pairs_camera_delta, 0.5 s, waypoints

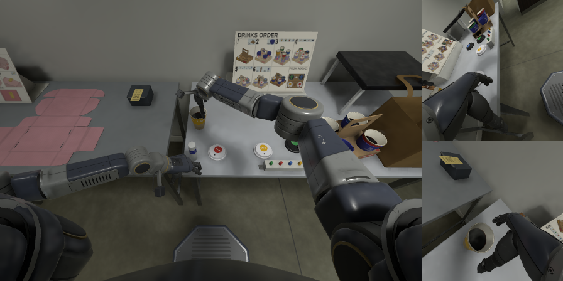R -52 -161 786, 0 56 83, -28 -79 54, 96, tips 15 -12 123, 24 106 124, 6 107 125, -10 40 66, -21 39 60. L -103 149 667, 0 56 83, -92 33 -23, 96, tips 15 12 123, 23 -105 124, 6 -106 126, -10 -40 66, -22 -39 59. Base. Head 0 56. Camera 721, 0 -56 -83

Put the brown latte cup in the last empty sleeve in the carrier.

R: position x=-15 y=-10 z=+6 rotation rx=+0.5 ry=-0.1 rz=+0.1 thumb thumb_x=+0 thumb_y=+0 thumb_z=+0 index index_x=+0 index_y=+0 index_z=+0 middle middle_x=+0 middle_y=+0 middle_z=+1 ring ring_x=+0 ring_y=+0 ring_z=+0 little little_x=+0 little_y=+0 little_z=+0 | L: position x=+1 y=+0 z=+0 thumb thumb_x=+0 thumb_y=+0 thumb_z=+1 index index_x=+0 index_y=+0 index_z=+1 middle middle_x=+0 middle_y=+0 middle_z=+0 ring ring_x=+0 ring_y=+0 ring_z=+0 little little_x=+0 little_y=+0 little_z=+0
